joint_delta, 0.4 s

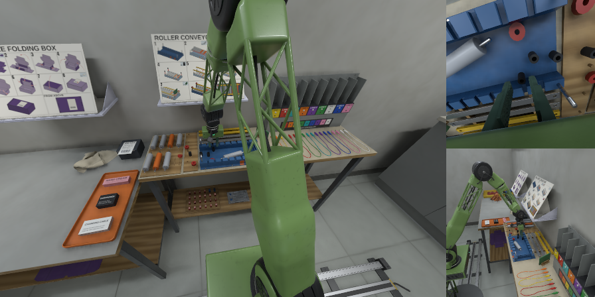R joints -13 28 123 -3 24 16, 699 139 50, 10 0 -99, 0 100 0, 32. Torso joints 553. Base. Camera 22 182 627, 74 -11 -66, -15 -99 0

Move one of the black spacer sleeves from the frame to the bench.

R501529511494459506500 B500500500
